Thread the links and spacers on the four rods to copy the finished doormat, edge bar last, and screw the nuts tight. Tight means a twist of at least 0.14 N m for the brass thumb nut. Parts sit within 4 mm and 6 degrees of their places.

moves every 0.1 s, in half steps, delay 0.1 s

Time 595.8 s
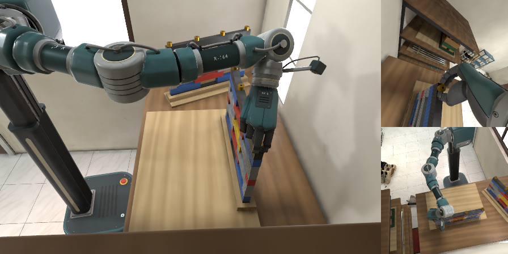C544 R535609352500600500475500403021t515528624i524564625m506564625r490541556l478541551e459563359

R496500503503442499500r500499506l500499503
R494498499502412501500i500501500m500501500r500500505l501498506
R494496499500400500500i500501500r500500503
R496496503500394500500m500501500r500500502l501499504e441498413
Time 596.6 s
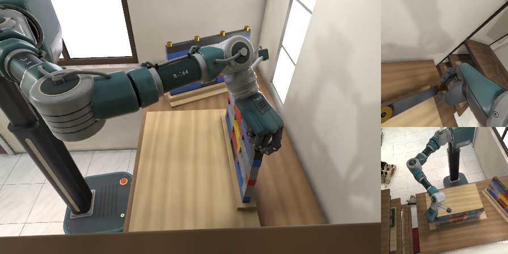C544 R535609352499600501582502443023t515528624i524566625m506566625r490540564l479539559e437563328

R497498501503400499500r500501501
R497498501501404498500
R500496500501408498500r500500501
R498496499503410499500
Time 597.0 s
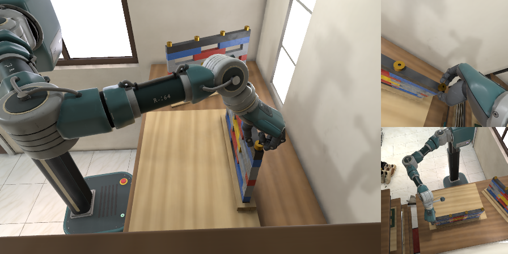C544 R534609352499600499599501510023t515528624i524566625m506566625r490540565l479539559e432564324

R499498502502410501500
R499498502502408501500
R498498504503420499500t500504500i500496500m500496500e548504545
R496498503501456498500t500505500m500495500
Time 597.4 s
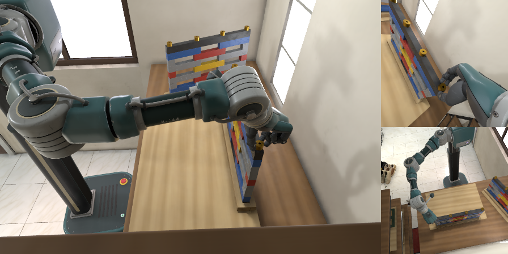C544 R535609352498600500574501567022t515528624i524566625m506566625r490540566l479539559e439566330

Ri500495500
R495496502500502500500t500504499i500499500m500499499r500500499
R495498502500518500500t501510497i499497499m500497498r500500498l500500498
R497498501500552500500t501516494i498494497m500493496r500500497
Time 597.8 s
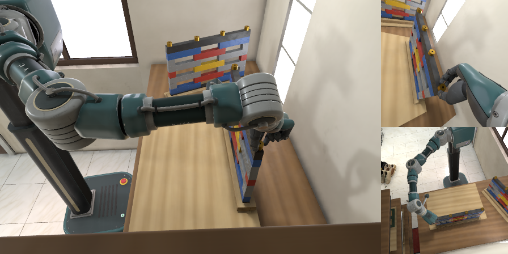C544 R535609352499600500567501574016t515531624i524562626m506563625r490540566l479539559e439566330

R496498503498580499500t502515495r500500497l501500497
R496496503498590499500t502515495i499491497m500491497r500500497
R498496504499590497500r500500497l501501498
R498496504501592498500r500500497l500501498
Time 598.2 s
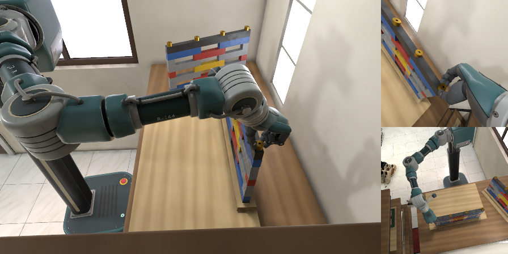C544 R534609352498600500595502530014t515533624i524562625m506562625r490540562l479539556e432564324

R498496504501594498500r500500497l500500498e512486507
R498496504500596500500i498492498r500501497l500500498
R498496504498600499500
R499498502498602499500r500501498l500501498
